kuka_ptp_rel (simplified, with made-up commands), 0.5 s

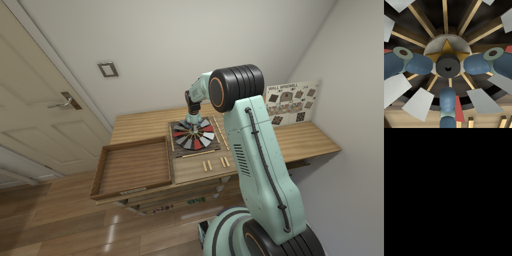R joints -7 43 86 -1 47 131, 561 73 919, -1 -1 -100, -55 -84 1, 36, tips 0 -25 133, 23 13 133, -23 13 132. Torso joints 313. Base. Head -12 50. Camera 45 194 1561, 63 -13 -77, -21 -98 0

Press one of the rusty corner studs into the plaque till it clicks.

PTP_REL {A1 6.82, A2 -9.33, A3 13.56, A4 0.84, A5 -4.76, A6 -40.29}
GRIP(35.6)
